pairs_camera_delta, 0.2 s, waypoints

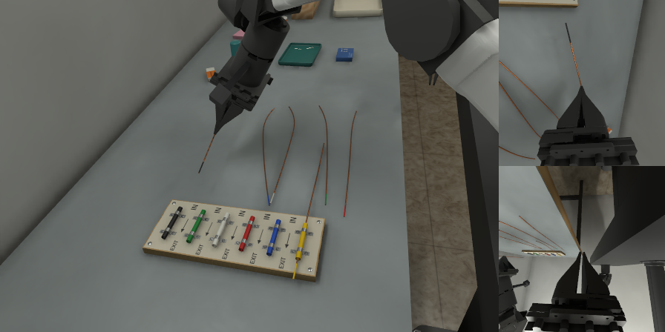R 330 -158 692, -22 97 -11, 90 16 -40, 4. L -54 -64 655, -38 62 69, -88 -48 -6, 0. Camera 1214, -10 -78 -61

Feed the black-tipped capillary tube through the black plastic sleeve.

R: position x=+0 y=+0 z=+0 rotation rx=+0.0 ry=-0.1 rz=+0.0 | L: position x=-21 y=+8 z=+0 rotation rx=+0.9 ry=-3.4 rz=+1.0
